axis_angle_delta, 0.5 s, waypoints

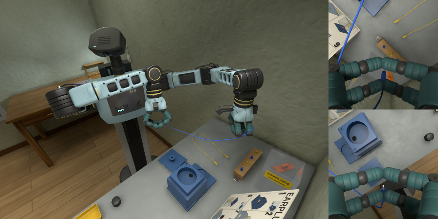R 394 64 291, 29 -10 -95, -31 -95 1, 0, tips 19 -7 109, 19 6 109, -19 7 109, -19 -7 109. L 559 332 275, 3 6 -100, -86 50 1, 0, tips 19 4 110, 19 -7 111, -19 -6 111, -19 6 111. Base. Camera 846 -86 697, -77 31 -55, 42 90 -8

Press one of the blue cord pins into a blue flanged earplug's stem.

right position: 0.6 4.6 -8.9; rotation: 0.93 0.35 -0.10 0.5; thumb: 0.0 0.1 -0.1; index: 0.0 -0.2 -0.1; middle: 0.0 -0.2 -0.1; ring: 0.0 0.2 -0.1
left position: 2.2 4.7 -9.7; rotation: 0.05 -0.67 -0.74 0.7; thumb: 0.0 -0.5 -0.4; index: 0.0 0.7 -0.5; middle: 0.0 0.7 -0.5; ring: 0.0 -0.7 -0.5
base: 0.0 0.0 0.0
